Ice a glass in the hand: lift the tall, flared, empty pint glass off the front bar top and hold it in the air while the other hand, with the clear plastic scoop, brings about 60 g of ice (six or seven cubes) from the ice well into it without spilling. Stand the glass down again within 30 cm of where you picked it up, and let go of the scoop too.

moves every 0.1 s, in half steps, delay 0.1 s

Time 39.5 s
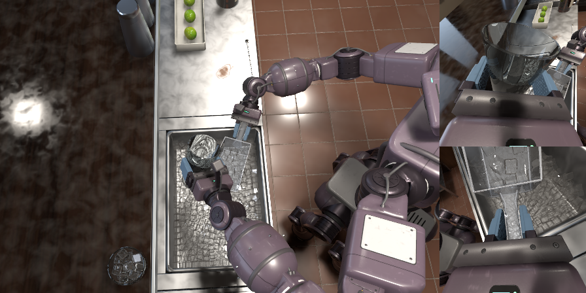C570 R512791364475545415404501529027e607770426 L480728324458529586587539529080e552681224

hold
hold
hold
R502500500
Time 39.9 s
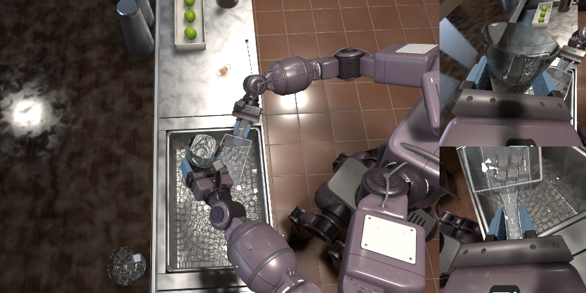C570 R512791365474543413404501529027e608771427 L480728324458529586587539529080e552681224

hold
R504476504516500499500e493478516
R505436512547502493500e475422546
R503406510571502489500e451366549
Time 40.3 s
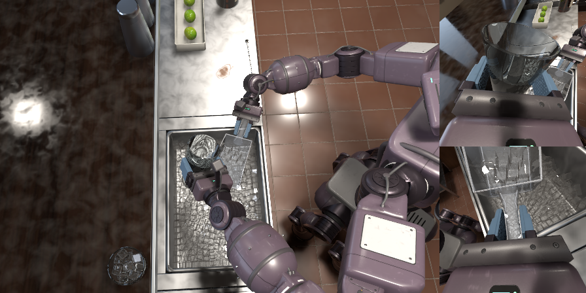C570 R513788366475551418404500529027e608769428 L480728324458529586587539529080e552681224

R500406498577502483500e433344513
R495418482578502479500e424346467
R490422471576502479500
R495452480545500487500
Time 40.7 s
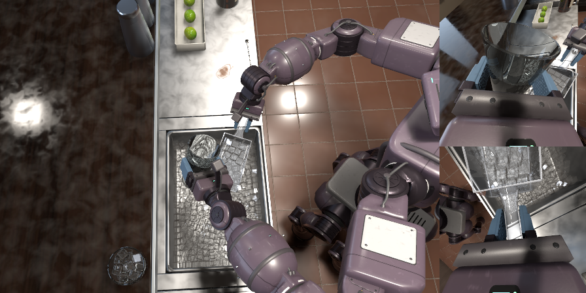C570 R513770364485591460404496529027e595739431 L480728324458529586587539529080e552681224

R502502502490500503500
R508550527447500514500
R508564533433500517500 L500498506
R505546516449498515500
